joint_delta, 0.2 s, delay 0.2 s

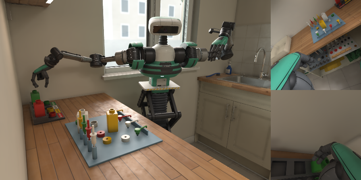R joints 111 127 -90 87 46 -83 59, 99 -817 174, 0 -3 -100, -21 -98 3, 41, tips 15 19 124, 23 74 126, 6 74 126, -10 42 64, -22 40 58. L joints 114 91 -70 129 127 -84 -15, 298 236 337, 0 0 -100, -46 89 0, 96, tips 15 12 123, 21 -106 124, 4 -106 125, -13 -107 122, -28 -104 102. Torso joints 298. Base. Camera 1295 -510 438, -94 23 -26, 24 97 0

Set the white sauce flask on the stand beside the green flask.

R492493492616553513453501t500500500i500500500m500500500r500499501l501500501 B500500500
